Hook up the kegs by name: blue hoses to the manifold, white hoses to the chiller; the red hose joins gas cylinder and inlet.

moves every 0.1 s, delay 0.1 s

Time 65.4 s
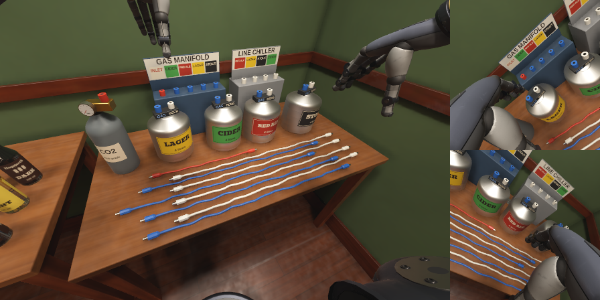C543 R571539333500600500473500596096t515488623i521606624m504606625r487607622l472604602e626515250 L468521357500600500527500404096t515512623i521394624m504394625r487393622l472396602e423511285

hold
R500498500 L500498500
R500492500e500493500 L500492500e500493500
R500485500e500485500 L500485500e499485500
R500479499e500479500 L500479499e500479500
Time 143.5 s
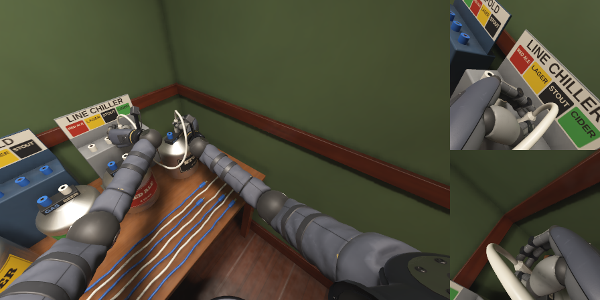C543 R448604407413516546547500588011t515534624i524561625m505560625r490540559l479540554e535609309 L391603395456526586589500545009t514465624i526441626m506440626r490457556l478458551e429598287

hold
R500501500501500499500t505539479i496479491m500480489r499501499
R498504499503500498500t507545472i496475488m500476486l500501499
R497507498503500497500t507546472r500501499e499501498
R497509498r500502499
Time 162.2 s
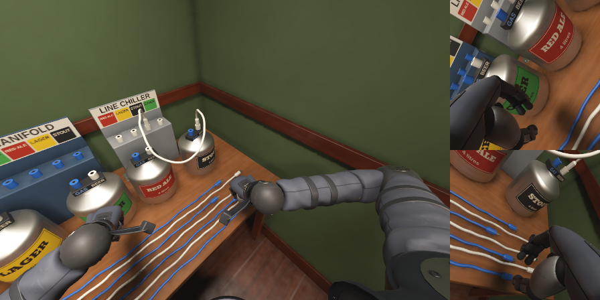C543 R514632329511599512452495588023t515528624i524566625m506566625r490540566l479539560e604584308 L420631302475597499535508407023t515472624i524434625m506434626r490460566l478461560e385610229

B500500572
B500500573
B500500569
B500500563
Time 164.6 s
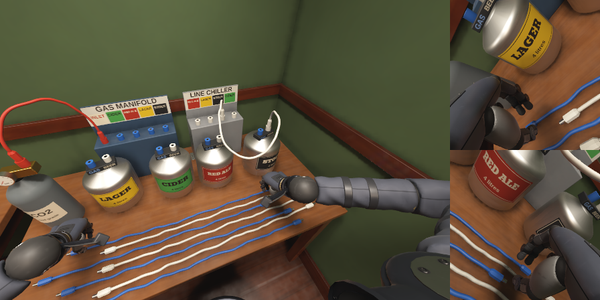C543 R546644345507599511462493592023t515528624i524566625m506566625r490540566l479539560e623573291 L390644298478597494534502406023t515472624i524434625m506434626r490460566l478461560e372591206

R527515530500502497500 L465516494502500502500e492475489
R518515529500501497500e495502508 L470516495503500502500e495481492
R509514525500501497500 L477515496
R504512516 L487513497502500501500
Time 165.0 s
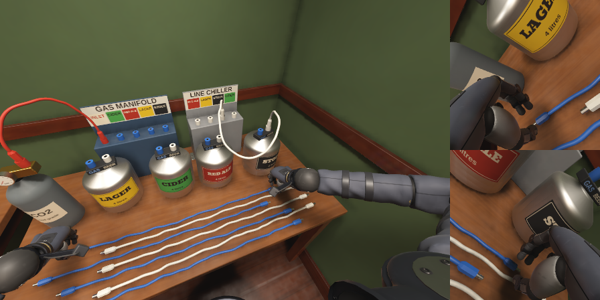C543 R555650356511599510464494593023t515528624i524566625m506566625r490540566l479539560e624572291 L377650296476597497534506406023t515472624i524434625m506434626r490460566l478461560e369580201

R501509507 L494509499
R501505502 L498504499
hold
hold
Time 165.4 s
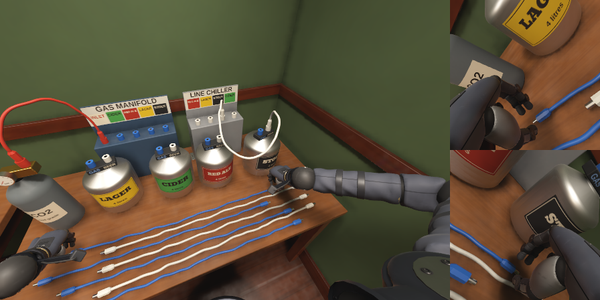C543 R557654361512599510464495593023t515528624i524566625m506566625r490540566l479539560e622574293 L373654295475597499534508406023t515472624i524434625m506434626r490460566l478461560e370580200

R499499500
R499500501 L500501501
R498504504 L499505504
R496509508 L498509507
R495516511500501500500 L497516509
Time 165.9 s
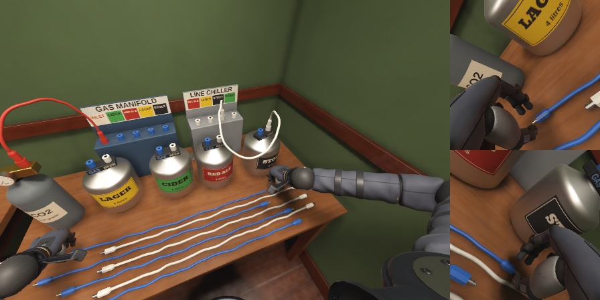C543 R556655361512599510464495593023t515528624i524566625m506566625r490540566l479539560e621575294 L373655296475597499534508406023t515472624i524434625m506434626r490460566l478461560e370582201

R495522511500502500500 L497521510
R497520507 L498520507
R498515503 L499515503
R500512501 L500511500
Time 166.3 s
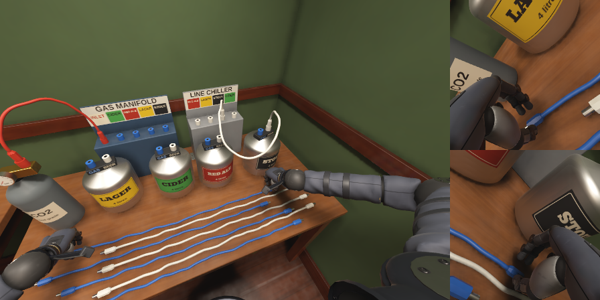C543 R554662365513599510466495594023t515528624i524566625m506566625r490540566l479539560e617580297 L372662299475597499534507406023t515472624i524434625m506434626r490460566l478461560e373590203

R501509500 L500509499
R500506500 L501507500
R499504500 L500504500
R500502500
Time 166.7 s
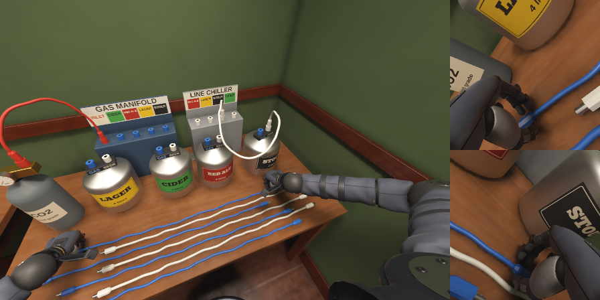C543 R554667366513599510466495594023t515528624i524566625m506566625r490540566l479539560e616582298 L371667299475597499534508406023t515472624i524434625m506434626r490460566l478461560e375594203

hold
hold
R500500500 L500500500
Rt500503500i500496500m500496500 Lt500497500i500504500m500505499
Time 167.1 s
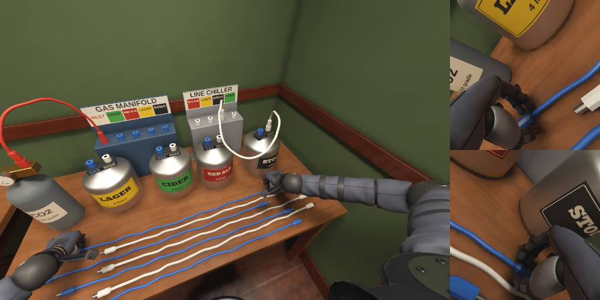C543 R554668366513599510466495594023t515528624i524566625m506566625r490540566l479539560e615583298 L371667299475597499534508406023t515472624i524434625m506434626r490460566l478461560e375594203

Rt500504500i500495500 Lt500496500
Rt500504500i500495500m500495500 Li500505500m500505500
Rt500504500i500495500m500495500 Lt500497500i500505500m500504500
Rt500499500i500495500m500498500 Lt500501500i500505500m500499500
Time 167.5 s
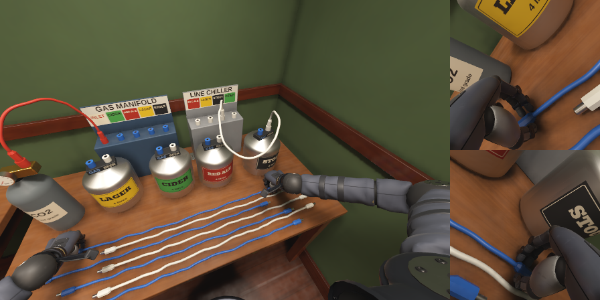C543 R554668366513599510466495594017t515530624i524562625m506562625r490540566l479539560e615583298 L371668299475597499534508406017t515470624i524437625m506439625r490460566l478461560e375594203

Rt501504499i499498499m500499499 Li500503500
Rt501512497i499496498m500496498r500500498l500500498 Lt501493498i499502499m500504499r500500499l500500499
Rt502516495i499495497m500495497r500500497l501500497 Lt501485496i499504498m500507498r500500497l501500497
Ri499494498r500500497 Lt501490498i499503499m500505499
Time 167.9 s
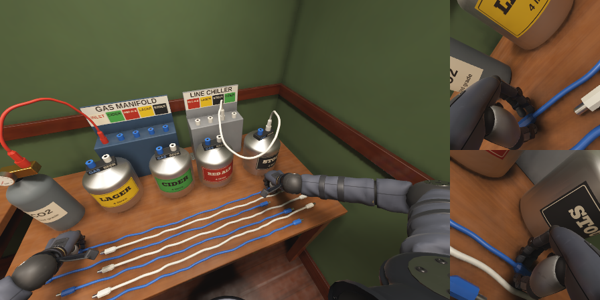C543 R554668366513599510466495594014t515531624i524560625m506560625r490540566l479539559e615583298 L371667299475597499534508406015t515470624i524441626m506439625r490460566l478461560e375594203

Ri499492498m499493498r500500497l501501497 Lt501490497i499505498m500505498r500500497l501499497
Rr500500497 Lt501489497i499506498m500506498r500500497l501499497
Rr500500497l500500498 Lt501488496i499507497m500507497r500500497
Rt501513496m500493497r500500497l500500498 Lr500500497l500500498
